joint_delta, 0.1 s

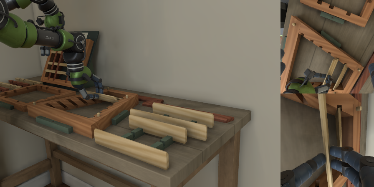R joints -1 -21 99 0 -76 13, 408 -233 70, 66 -12 -74, 73 -16 67, 3, tips 0 -10 145, 12 11 146, -12 11 146. L joints -51 1 110 -31 -85 -132, 393 -69 247, 0 0 -100, 100 3 0, 126, tips 0 75 145, 12 -74 147, -12 -74 147. Torso joints 842. Base. Camera -451 -883 356, 85 45 -27, 45 -89 -5

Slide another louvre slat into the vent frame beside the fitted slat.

R494530449490518518497t500513494i500487494m500487495 B500500500
